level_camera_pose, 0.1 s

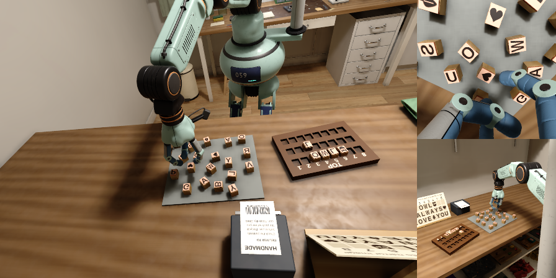R -145 465 426, 0 100 1, 2 1 -100, 39, tips 0 28 102, 23 13 147, -23 13 147. Camera 1356, -12 68 72, 98 17 0
R464616357500600501502501400039t500500500i500500500m500500500

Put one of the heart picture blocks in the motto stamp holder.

R464619358500600501502501400039t500500499
